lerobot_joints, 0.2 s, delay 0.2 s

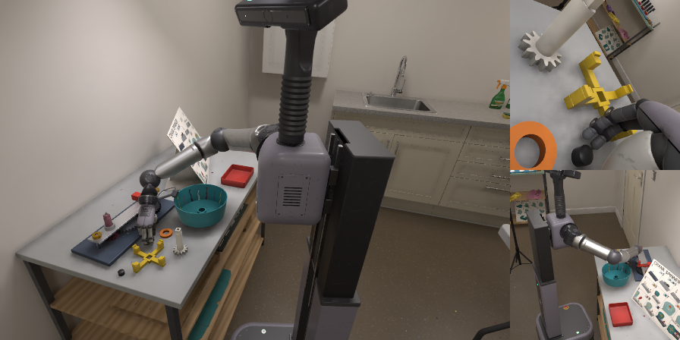R joints 69 50 88 83 -61 -54 -78, 484 -114 13, 2 5 -100, -5 100 4, 35, tips 13 14 104, 20 61 105, 5 62 106, -9 34 53. Torso joints 791. Base. Camera 136 623 688, 0 -88 -47, -100 -1 3
{"j1.pos": 68.7, "j2.pos": 49.5, "j3.pos": 88.1, "j4.pos": 82.8, "j5.pos": -61.1, "j6.pos": -53.6, "j7.pos": -77.7, "grip.pos": 43, "thumb_x.pos": 13.0, "thumb_y.pos": 13.8, "thumb_z.pos": 104.4, "index_x.pos": 20.3, "index_y.pos": 61.0, "index_z.pos": 105.4, "middle_x.pos": 5.3, "middle_y.pos": 61.5, "middle_z.pos": 105.8, "ring_x.pos": -8.5, "ring_y.pos": 33.9, "ring_z.pos": 53.0, "t1.pos": 791.1, "forward.pos": 0.0, "left.pos": 0.0, "turn_left.pos": 0.0}

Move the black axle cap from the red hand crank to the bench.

{"j1.pos": 70.3, "j2.pos": 50.6, "j3.pos": 88.1, "j4.pos": 84.7, "j5.pos": -61.2, "j6.pos": -54.2, "j7.pos": -75.9, "grip.pos": 43, "thumb_x.pos": 12.4, "thumb_y.pos": 15.2, "thumb_z.pos": 104.3, "index_x.pos": 20.3, "index_y.pos": 61.2, "index_z.pos": 105.4, "middle_x.pos": 5.6, "middle_y.pos": 61.4, "middle_z.pos": 105.8, "ring_x.pos": -8.5, "ring_y.pos": 34.0, "ring_z.pos": 54.7, "t1.pos": 791.1, "forward.pos": 0.0, "left.pos": -0.1, "turn_left.pos": 0.0}
